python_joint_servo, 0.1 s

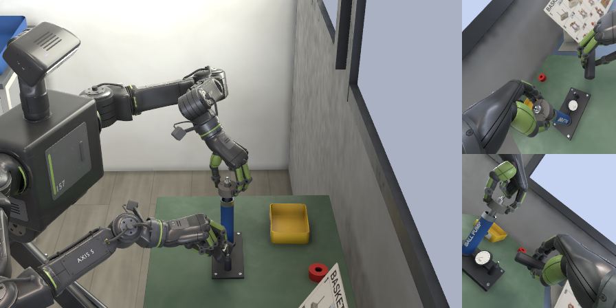R joints 71 50 -74 121 32 -38 51, 517 -45 145, 44 38 -82, 63 52 58, 17, tips 15 30 124, 24 60 126, 6 62 125, -10 43 56, -22 42 50. L joints 94 44 -73 117 68 -91 65, 473 133 188, -1 0 -100, -100 9 1, 38, tips 15 -17 125, 24 -71 125, 5 -70 125, -10 -40 61, -21 -40 55. Torso joints 299. Base. Camera 1056 -1135 1128, -35 78 -52, 91 41 0
right.servo_j([1.237, 0.865, -1.288, 2.106, 0.561, -0.657, 0.889])
right.gripper.move(0.017)
right.move_thumb(0.015, 0.030, 0.124)
right.move_index(0.024, 0.060, 0.126)
right.move_middle(0.006, 0.062, 0.125)
right.move_ring(-0.010, 0.043, 0.056)
right.move_little(-0.022, 0.042, 0.050)
left.servo_j([1.646, 0.765, -1.282, 2.049, 1.184, -1.595, 1.140])
left.gripper.move(0.038)
left.move_thumb(0.015, -0.017, 0.125)
left.move_index(0.024, -0.071, 0.125)
left.move_middle(0.005, -0.070, 0.125)
left.move_ring(-0.010, -0.040, 0.061)
left.move_little(-0.021, -0.040, 0.055)
torso.move(0.299)
base.move(0.000, 0.000, 0.000)

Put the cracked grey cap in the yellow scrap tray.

right.servo_j([1.236, 0.865, -1.288, 2.107, 0.559, -0.656, 0.889])
right.gripper.move(0.002)
right.move_thumb(0.017, 0.051, 0.117)
right.move_index(0.022, 0.048, 0.122)
right.move_middle(0.005, 0.054, 0.121)
right.move_little(-0.021, 0.041, 0.051)
left.servo_j([1.729, 0.754, -1.259, 2.007, 1.250, -1.626, 1.090])
left.gripper.move(0.024)
left.move_thumb(0.018, -0.055, 0.112)
left.move_index(0.021, -0.049, 0.119)
left.move_middle(0.005, -0.051, 0.118)
left.move_ring(-0.010, -0.040, 0.059)
left.move_little(-0.021, -0.040, 0.054)
